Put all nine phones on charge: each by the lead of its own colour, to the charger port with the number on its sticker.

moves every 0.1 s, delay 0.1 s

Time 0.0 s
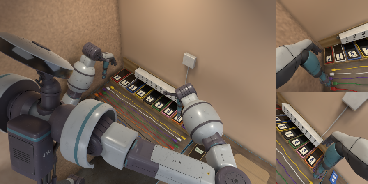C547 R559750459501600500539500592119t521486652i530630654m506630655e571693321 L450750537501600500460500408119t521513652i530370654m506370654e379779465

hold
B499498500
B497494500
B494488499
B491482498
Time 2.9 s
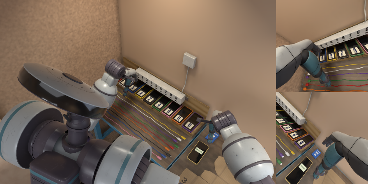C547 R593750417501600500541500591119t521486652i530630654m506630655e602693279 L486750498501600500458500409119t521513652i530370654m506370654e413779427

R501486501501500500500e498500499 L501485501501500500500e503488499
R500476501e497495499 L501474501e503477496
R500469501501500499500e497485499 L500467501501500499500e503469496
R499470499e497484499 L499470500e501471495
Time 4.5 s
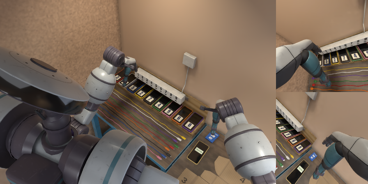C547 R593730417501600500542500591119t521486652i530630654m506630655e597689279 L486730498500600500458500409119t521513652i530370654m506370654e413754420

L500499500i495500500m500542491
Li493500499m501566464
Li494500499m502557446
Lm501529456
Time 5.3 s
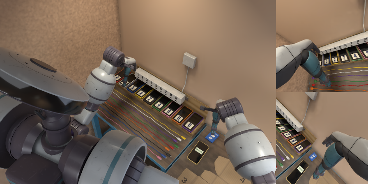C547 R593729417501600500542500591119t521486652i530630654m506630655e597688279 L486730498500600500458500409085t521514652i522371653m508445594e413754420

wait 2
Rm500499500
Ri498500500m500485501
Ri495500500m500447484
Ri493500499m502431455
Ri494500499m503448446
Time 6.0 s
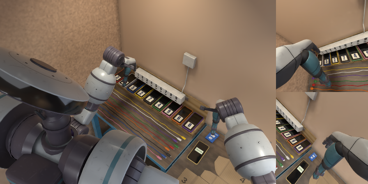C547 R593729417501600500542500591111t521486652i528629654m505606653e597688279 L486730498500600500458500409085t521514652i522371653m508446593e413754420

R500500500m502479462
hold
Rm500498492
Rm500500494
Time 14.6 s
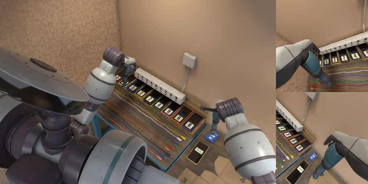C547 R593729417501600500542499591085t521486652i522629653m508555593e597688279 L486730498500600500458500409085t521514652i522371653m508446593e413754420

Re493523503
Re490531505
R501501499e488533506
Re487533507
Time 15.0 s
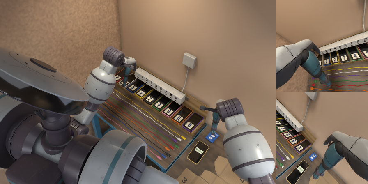C547 R593729417501600500541499591085t521486652i522629653m508555593e594696280 L486730498500600500458500409085t521514652i522371653m508446593e413754420

Re487533509
Re490525507
hold
R500499500
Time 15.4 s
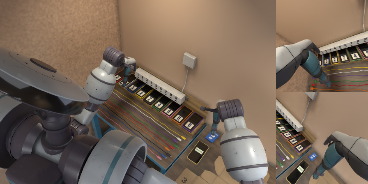C547 R593730417501600500541499591085t521486652i522629653m508555593e589709283 L486730498500600500458500409085t521514652i522371653m508446593e413754420

hold
hold
hold
hold
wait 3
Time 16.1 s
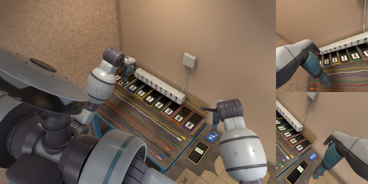C547 R593729417501600500541499591085t521486652i522629653m508555593e589710283 L486730498500600500458500409085t521514652i522371653m508446593e413754420

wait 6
R487507500t500502501i500491502 L488507500501503498500t500498501i500509502e472504502
R473515499499500501500t500505501i500487502 L475516500503506496500t500495501i500513502e441506503
R459521499t500508501i500486501 L462525500504508495500t500492501i500514501e425510494
R452521499t500510501i500489500 L456528499504510493500t500490501i500511500e430513479
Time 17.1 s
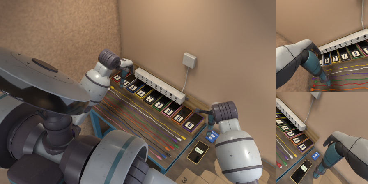C547 R586734417500600500541501591077t521489652i522618654m508555593e588712283 L480734498503600503453504412077t522511652i522382654m508446593e401755421

R450526498499500501500t500512501i500490500 L454530498504511492500t500488501i500510500
R452528498 L455530498504511493500
R453527498499500501500i500494499 L456530499504510495500i500506499
R452526498499500501500t500502498 L455531500502508496500t500498498
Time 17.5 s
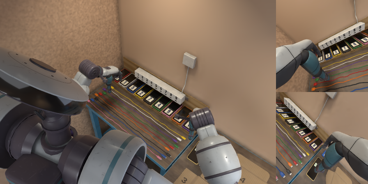C547 R565745416499600499542501591057t522503655i522607654m508555593e582721284 L461746497514599508441515421057t522497655i522393654m508446593e373760409

R452528496498502501500t500505499 L455531500500505498500t500495499
R452529493497506501500t500508500 L455529500499503501500t500492500
R455531488497510500500t500504500 L457529499498500505500t500496500
R457531484497513500500t500504500 L457528499496497508500t500496500e476496486
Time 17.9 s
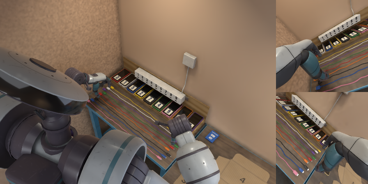C547 R545757414498600497547504588050t522509653i522604653m508555593e573733287 L442759497515599508436516425050t522491653i522396653m508446593e354760397

R459532481496515500500t500501500i500497500 L458528499495495509500t500499500i500503500m500500499
R460533479496517500500t500507500i500491500m500500497 L458528500494494510500t500493500i500509500m500500497
R460533478496518499500t500501499i499500500m501500500 L458529500494494511500t500499499i499500500m500500499
R461532478495518499500t500503500i500499500 L459527500494495510500t500497500i500501500
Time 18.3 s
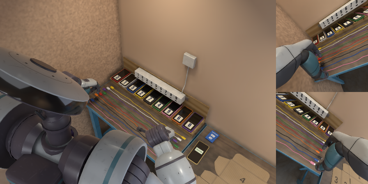C547 R527770405496600494566507575043t522513653i522598653m508555591e558747287 L423772497502600500440501420042t522487653i522402653m508446591e344758392

R468527482496515499500t500498499i500505500m500500502 L466523499495496508500t500502499i500495500m500500502
R476521487497512499500 L475517500497496507500m500500501
R487512493 L487509500
R496505497498502500500
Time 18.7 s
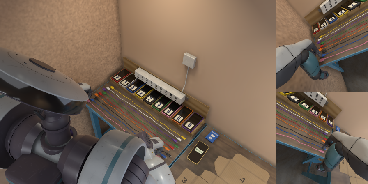C547 R514780398495599491580509560046t522512652i521603653m508554593e541757286 L409780496491599494446490417046t522488652i522397653m508446593e337756390

hold
hold
hold
hold
R501505507 L508504497
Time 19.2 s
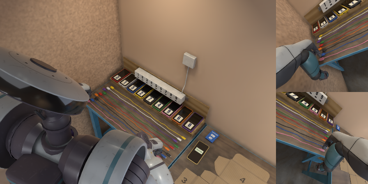C547 R514781398495599489580510559047t522512652i521603653m508555593e539758286 L409781496491599494446490417046t522488652i522397653m508446593e337756390

R501511512 L516509494
R501516510 L514517495499500500500
R500518504501500500500 L508521497
R500516500 L502518498
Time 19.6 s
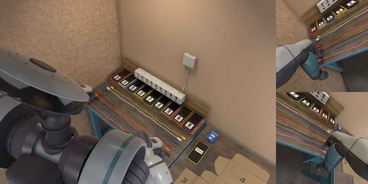C547 R515785401495599489580510559047t522512652i521603653m508555593e538759288 L414784495491599494446490417046t522488652i522397653m508446593e340757389

R499510500 L500512499
R500505500
L501503501
hold
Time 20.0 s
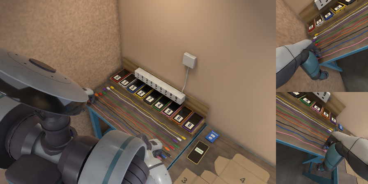C547 R515789402496599490580509559047t522512652i521603653m508555593e537759286 L414790494491599494446490417046t522488652i521397653m508446593e340758387

hold
Ri500502500 L500502500i500498500
hold
R499503499 L500502499
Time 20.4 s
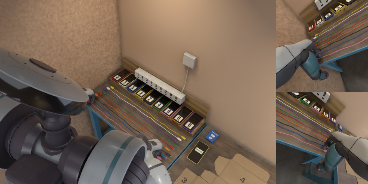C547 R515789402496600491580508559046t522512652i521603653m508555593e537759286 L414790494491599494446490417046t522488652i521398653m508446593e340758387

R498502494i501502501 L497501494
R496502489e502497493 L495501489i500498501e496501490
R497502490 L496501490e498501492
Ri500497500 Li501502501
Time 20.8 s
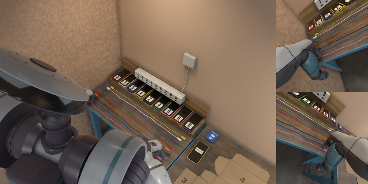C547 R514789400496600491580508559048t522512652i522607654m508555593e538758284 L413790492491599494446490417048t522488652i521394653m508446593e339758384

Ri499496500 Li501505500
Ri499495500
R500501500t500501499i500494497 L500501500t500499499i501505497
R501497499t500504494i501492492 L500496500t500496494i501507492
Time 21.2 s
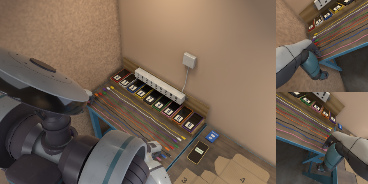C547 R513789399496600491580508559048t522512652i521606654m508555593e538758283 L413790491491599494446490417047t522488652i521395654m508446593e339759383

R502493500500501500500t501509486i502491486 L500491502501500500500t502492486i502508487
R505493500503501498500t502510483i502492485 L498492507503500497500t502490483i502508485
R506498497505501496500t502508487i502492490 L495499510504500494500t501492487i502508490
R506501495507500495500t501508494i502491496 L493502511505499493500t501492494i502509495
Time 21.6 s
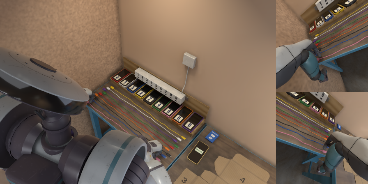C547 R515787399497600492581507559032t523522639i524593639m508555593e539758283 L413787492493600496446493416032t524479639i524406640m508446593e338758384

R505501495507500495500t500509498i501490499 L493502510505499494500t500491498i501510499
R504502495505501496500t500508500i501490500 L494502507504499495500t500492500i501511500
R503502497504501497500 L496501506503500496500i501510500
Rt500505500i500495500 L498502503t500495500i500505500
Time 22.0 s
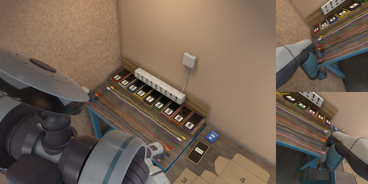C547 R517787397503600501581496558016t524532633i526582635m508555593e540755276 L410788497502600502446503416016t524469633i526418635m508446593e337758380

Rt500507500i500496500 Lt500493500i500503500
Rt500498499i500497499 Lt500502499i500502499
Rt501505497i502490496m500500497 Lt501496497i502510496m500500497
Rt500499500i500499500m500499500 Lt500501500i500501500m500499500
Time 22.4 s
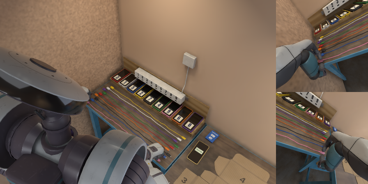C547 R517787397505600503581494558008t524537633i526576635m508555593e540754275 L410788498503600504446505416007t524463633i526424635m508446593e337758379

Rt500502501m500500501 Lt500498501m500500501
Rt500502501 Lt500497501
Rt501506498i501496498m500500499 Lt501494498i501504498m500500499
Rt500501500i500501501m500500499 Lt501488495i502511495m500501496
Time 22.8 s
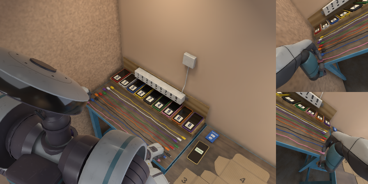C547 R517787397505600503581494558005t524539633i527575635m508554593e540754275 L410788498503600504446505416005t524462633i527426635m508446593e337758379

Rt500500501m500500501 Lt500500501i500498501m500500501
R501501500500499500500t499499501m500500501 L500501501501500500500t499503502i499494503m500500502
R504503502501496499500 L504506505503502498500
R508506504502492498500 L508511509506504496500
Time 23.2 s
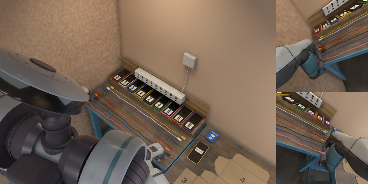C547 R517787397505600503581494559004t525541633i527575636m508554593e540754275 L410788498503600504446505416000t525457632i527427635m508446593e337758379

R511509506503489498500e526482492 L509513511507505495500
R513510506503487498500 L508513510506505495500
R512510506503488498500 L505513506504503497500
R509509504502491498500 L501511503
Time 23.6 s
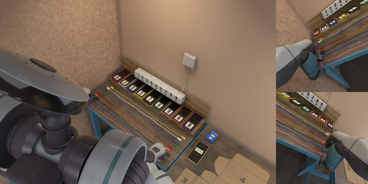C547 R522791399507599507571490570004t524541633i527575636m508554593e550748272 L414793502510599512442515420003t524459633i527425635m508446593e337759378

R504510502 L500507500
R501510501
R500506501501500500500 Lt500501501
hold
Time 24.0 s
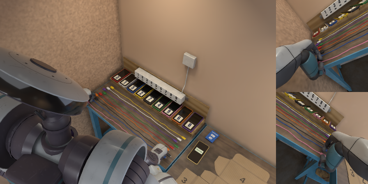C547 R524795401509599509565487575003t524541633i527575636m508554593e553745271 L414796503511598514441518421002t524458632i527425635m508446593e338759378

hold
R500502500500500500500t501500501 Lt500502502
Li499499500
hold
Rt501499502 Lt500503502
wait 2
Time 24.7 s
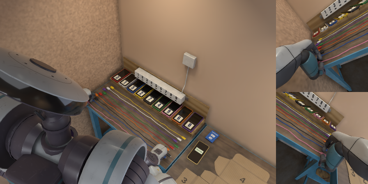C547 R524795400508599510565487575003t524542633i527575636m508554593e553744270 L414796503511598514441517421002t524458633i526424635m509446593e338759378

R501502501
Rt501498502 Lt500504503
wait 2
Rt500502501i500496500 Lt500498501i501504500
R500503502t500504501i500495500 Lt500496500i501505500
Rt500504500i501494499 Li501505500
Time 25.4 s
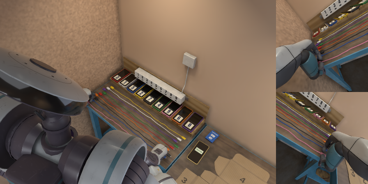C547 R524795400508599510565487575001t524542633i527573636m508554593e553744270 L414796503511598513441517421001t524457633i527426636m508446593e338759378

Rt500503500i501494499 L501503501t500497500i500505500
Rt501501499i501496498m500500499 Lt500498501i500505500
Rt501502499m500500498 Lt500498501i501505500
Ri500498498m500500497 Lt500497501
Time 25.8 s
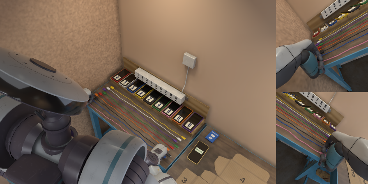C547 R524795401509599510565487575000t524544633i527570636m509554593e553744271 L414796503511598514441518421000t524453633i527432636m509446593e338759378

Lt500500501i500500499
Lt500497498i500504497m500500499
R501501501 L500502500i500505497m500500497
R500497501 L500499500t501496498m500500496
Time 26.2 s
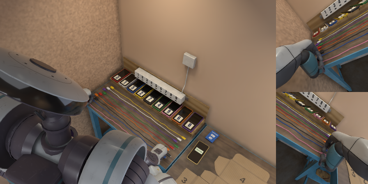C547 R524795401509599510565487575000t524544632i527571635m509554590e553744271 L414796503511598514441518421000t524452633i527433635m509446592e338759378

R500492501500501500500 L501495500i501506497m500500496
R499487501501505499500t501503499i501496499m500500499 L501490500500499499500t501495498m500500497
R498484501502509499500e486512506 L501486499500497499500i501507497m500500497
R496483500503513499500t501504498i501495498m500500498e479517508 L501483497499495499500t501497499i501504498
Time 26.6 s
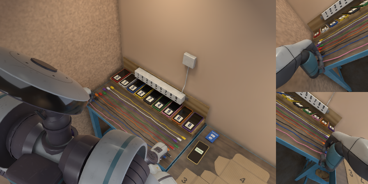C547 R524791401510599511568486572000t524544633i527570635m509554590e552746271 L414793503512598514442518420000t524452633i528434636m509446588e338759378

R496482501504516498500t500506498e473520510 L502480497499492498500
R497485501503514498500i501494497e474519510 L502482497500492498500t500497499m500500501
R498490501502510498500t500507497m500500499e480514509 L502487497500494499500
R499496500500506499500 L501494498
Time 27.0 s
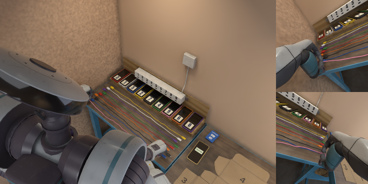C547 R523784402513598513581481556000t524544633i527570636m509554588e542753274 L415785502513598514451519415000t524452633i528434636m509446587e342761376

Rt501508496i501492496m500500499 L501496501500499500500
hold
L500501500
Rt501509496i502491495m500500499
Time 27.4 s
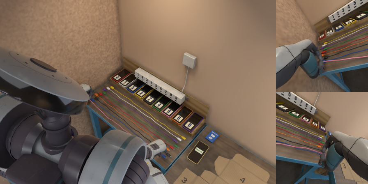C547 R523783402514598513582481553000t524544633i527570636m509554587e539755276 L415784502513598514453519414000t524452633i528434636m509446587e343762375

hold
Rt501510495i502490494m500500498
hold
R500499501500499500500t501511494i502489494 L502500500
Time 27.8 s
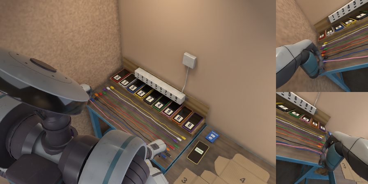C547 R523783402514598513582481553000t524544633i527570636m509554585e539755276 L415784502513598514453519414000t524452633i528434636m509446587e343762375

R500496506498496500500 L513494498499504501500
R501493513495491499500t501513494i502488493m500500499 L527487497498508503500e506498521
R502489519493487499500 L540480497497512505500e510497533
R502488522491484499500t502514493i503487492 L548478496496514505500e513495541
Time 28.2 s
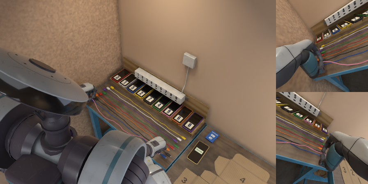C547 R523781405515598510577482561000t524545633i527570636m509554584e542755279 L423780501511599512446516418000t524452633i528434636m509446587e344762379

R502487523491483499500 L550478494497516505500e514494543
R501486523491483499500t502514492i503486491m500501499 L549478493498518504500e516493541
R501486523491483499500 L546482491499519503500
R501486523492483500500t502515492i502485491 L543485491501519502500
